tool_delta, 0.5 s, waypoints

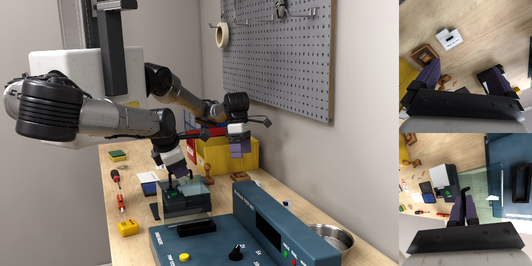R -69 343 1026, 26 86 43, 25 37 -90, 7. L 128 388 1329, 6 99 -14, -39 -11 -92, 94. Base. Camera 537, -1 23 97, 100 5 0

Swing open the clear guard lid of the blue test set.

R497492508502499500515 L500500500 B500500500
